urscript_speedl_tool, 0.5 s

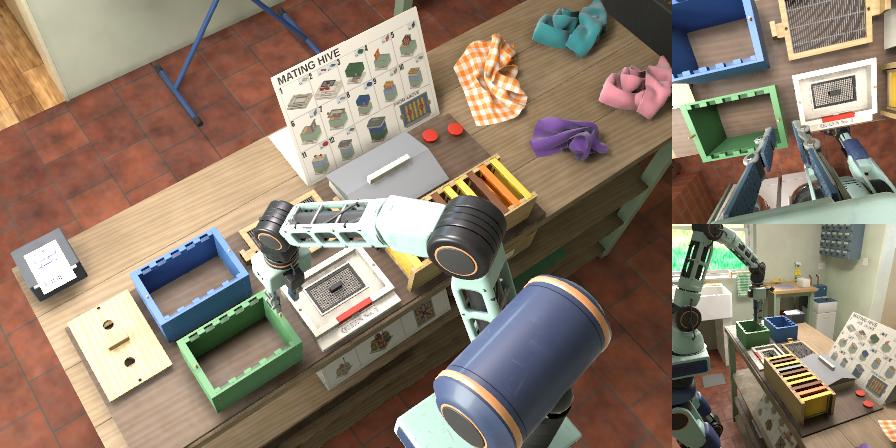R -80 1349 635, -1 100 0, 79 1 62, 32. Base. Camera 2403, 1 86 51, 100 -2 0

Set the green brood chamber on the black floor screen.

speedl(in_tool([0.007, -0.017, 0.052, -0.01, 0.00, 0.09]), a=5)
rq_move(197)
set_base([0.000, 0.000, 0.000])
